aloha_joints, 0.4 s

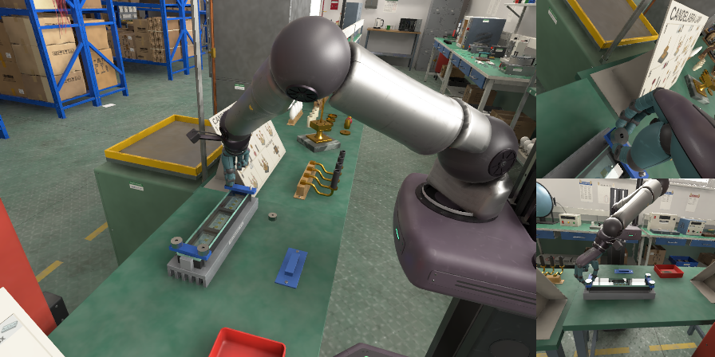R joints -32 66 -57 96 -140 -23 -144, 586 -152 916, 0 0 -100, 42 -91 0, 20, tips 15 28 125, 24 63 126, 7 62 126, -10 40 66, -21 39 59. Torso joints 752. Base. Camera 258 587 1376, 24 -84 -49, -95 -30 4
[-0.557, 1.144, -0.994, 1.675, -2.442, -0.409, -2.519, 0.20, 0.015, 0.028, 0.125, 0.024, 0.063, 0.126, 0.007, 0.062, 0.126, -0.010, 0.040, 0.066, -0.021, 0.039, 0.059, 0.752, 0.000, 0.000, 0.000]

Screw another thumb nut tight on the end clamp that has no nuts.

[-0.539, 1.440, -1.263, 1.294, -2.460, -1.184, -1.656, 0.02, 0.016, 0.045, 0.119, 0.023, 0.055, 0.123, 0.006, 0.055, 0.122, -0.010, 0.040, 0.063, -0.020, 0.039, 0.056, 0.751, 0.000, 0.000, 0.000]
